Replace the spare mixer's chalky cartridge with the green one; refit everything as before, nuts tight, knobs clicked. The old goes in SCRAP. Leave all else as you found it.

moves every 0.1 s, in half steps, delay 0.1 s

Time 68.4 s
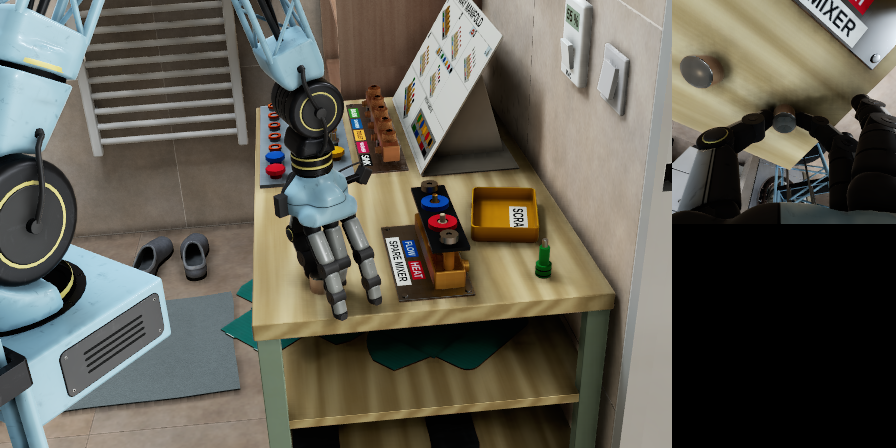C528 R483674529500600500555500417026t500475675i530595676m500524677r470595677e444498507

hold
Rt500520492m500468486
Rt500504499i500501500m500494499
Rt500499500m500500501
Rm500501500
Rt500499500
hold
Rt500496500m500503500
R500496500t500494500i500513493m500505500r500514493
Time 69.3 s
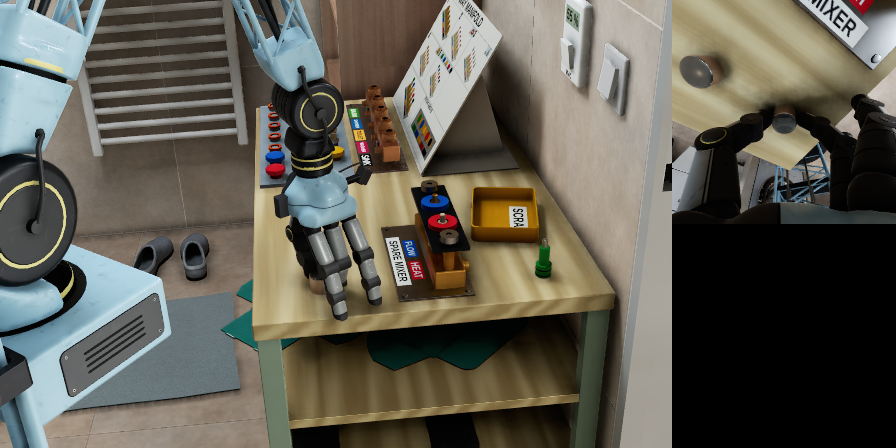C528 R483674529500600500555500417031t500472675i530596676m500527678r470595677e444498507

R500476500t500493500i500517490m500505500r500519489
R504452502t500496500i500521487r500523486e471472471
R516422513i500516489m500501500r500518487
R535404531500496500500i500513490r500512491
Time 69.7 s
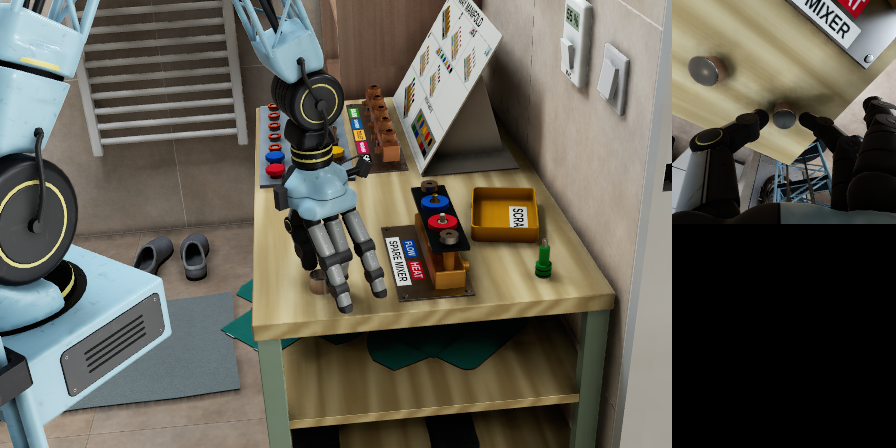C528 R484669529500600500555500417042t500466675i530611668m500531678r470611667e441495504

R563402556500494500500r500506495
R588414575500492500500i500505496r500505496
R609446592499490502500r500503497
R618476602499488502500i500501499
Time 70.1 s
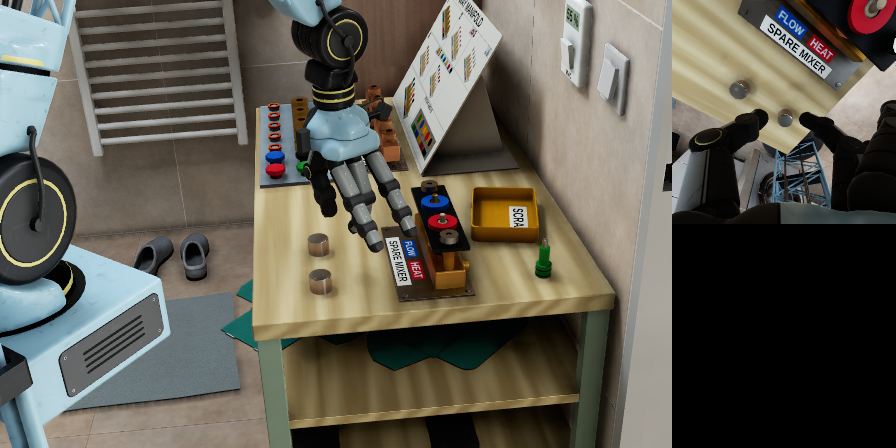C528 R495650539501600501558500419042t500466675i530624658m500531678r470623659e435490499

R618496602500488500500
R610502595501488498500
R591508578501492498500i500503497
R570516561503494499500
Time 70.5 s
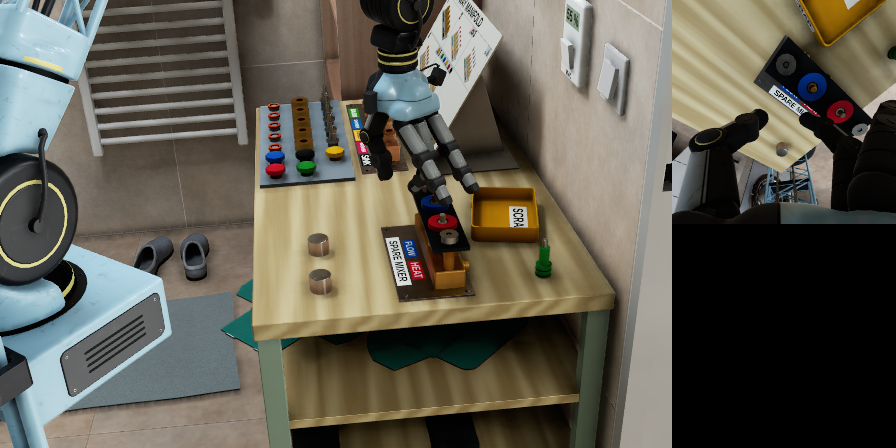C528 R519647559500600500565500424042t500466675i530622660m500531678r470624657e446501511

R540528534
R516534513
R503530503
R501520503
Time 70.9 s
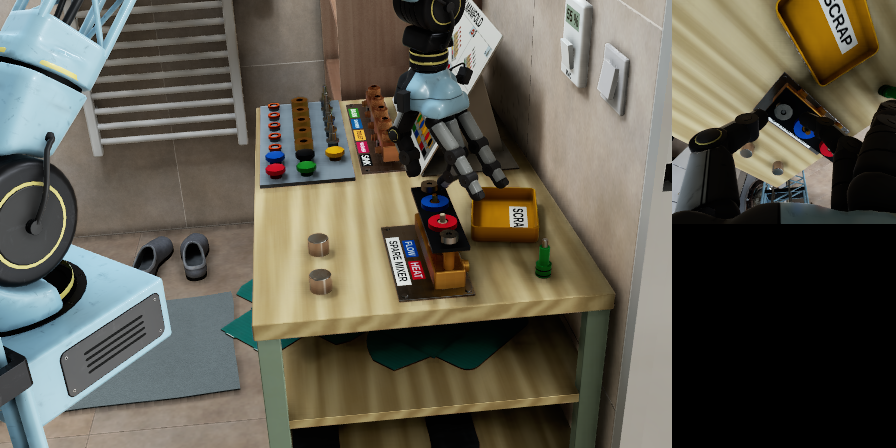C528 R529652567499600500567500426042t500466675i530622659m500531678r470625657e454510517

R501510498
hold
hold
hold
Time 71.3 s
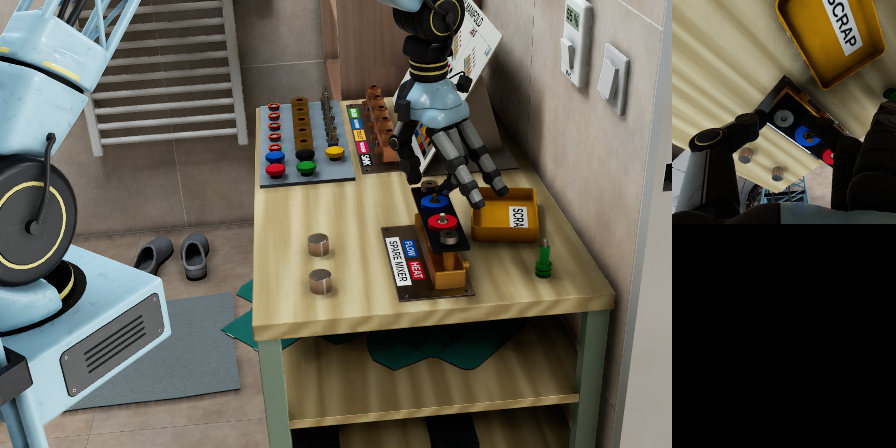C528 R529655567500600501567501426042t500466675i530622659m500531678r470625657e454511518

hold
R500498500500498500500t500502500i500502498m500497500
R498496499t500506500m500494500
R499496497t500509500m500491500
R501498498500498500500t500500501m500499500
Rt500505499i500501499m500492498r500497503
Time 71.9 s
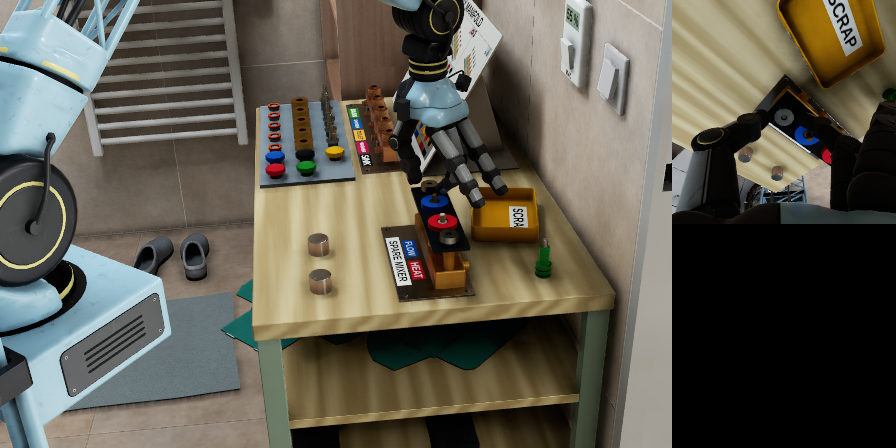C528 R529654567500600501568501426033t500470675i530621660m500527678r470625657e454510518

Rt500501500i500503497m500499500r500501500
R498500499500498500500t500505500m500496501
Rm500498501r500501499
R500498500t500504501
